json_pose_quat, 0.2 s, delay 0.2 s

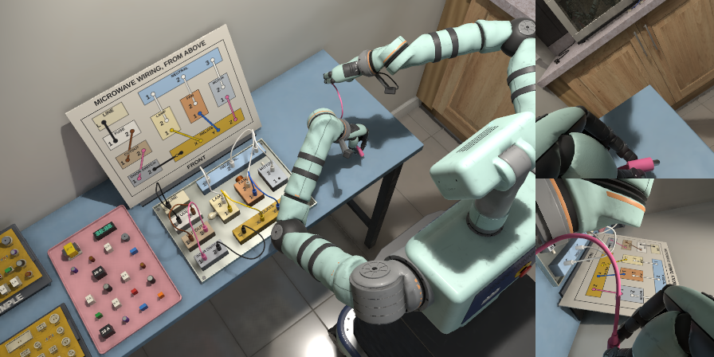R 585 -63 223, 58 1 -81, 27 94 21, 2, tips 12 28 105, 14 48 106, 6 38 54. L 440 -59 64, -20 -4 -98, -12 99 -2, 2, tips 13 -29 104, 14 -48 106, 6 -38 53. Base. Camera -59 523 1289, 42 -23 -88, -58 -81 -6
{"right": {"position": [0.585, -0.063, 0.223], "rotation": [0.301, 0.165, 0.937, 0.059], "gripper": 0.002, "thumb": [0.012, 0.028, 0.105], "index": [0.014, 0.048, 0.106], "middle": [0.006, 0.038, 0.054]}, "left": {"position": [0.440, -0.059, 0.064], "rotation": [0.102, 0.057, -0.993, 0.016], "gripper": 0.002, "thumb": [0.013, -0.029, 0.104], "index": [0.014, -0.048, 0.106], "middle": [0.006, -0.038, 0.053]}, "base": [0.000, 0.000, 0.000]}

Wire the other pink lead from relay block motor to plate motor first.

{"right": {"position": [0.577, -0.050, 0.213], "rotation": [0.209, 0.276, 0.933, 0.097], "gripper": 0.000, "thumb": [0.014, 0.037, 0.102], "index": [0.015, 0.039, 0.103]}, "left": {"position": [0.443, -0.045, 0.082], "rotation": [0.026, 0.053, -0.998, 0.017], "gripper": 0.000, "thumb": [0.015, -0.039, 0.101], "index": [0.015, -0.038, 0.102], "middle": [0.006, -0.038, 0.052]}}
